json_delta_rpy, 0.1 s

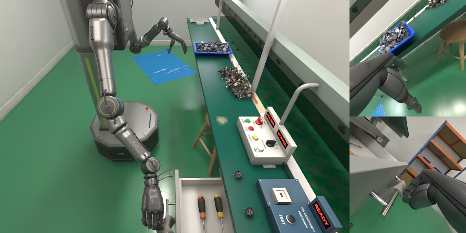R 342 -940 507, 0 -48 -88, 18 -86 47, 0, tips 20 52 147, 25 67 149, 3 58 150, -15 57 145, -33 60 130. L 455 321 744, 0 0 -100, -100 0 0, 114, tips 18 13 147, 25 -124 148, 5 -125 149, -15 -125 145, -33 -123 122. Camera 396 -1269 1411, 2 75 -66, 100 -2 1

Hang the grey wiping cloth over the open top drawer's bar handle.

{"right": {"grip": 0.22, "thumb": {"thumb_x": -0.9, "thumb_y": -29.7, "thumb_z": 4.4}, "index": {"index_x": -2.0, "index_y": 23.7, "index_z": -0.1}, "middle": {"middle_x": 0.5, "middle_y": 0.3, "middle_z": -20.3}, "ring": {"ring_x": 1.7, "ring_y": -7.5, "ring_z": -22.0}, "little": {"little_x": 5.7, "little_y": -9.2, "little_z": -14.2}}}
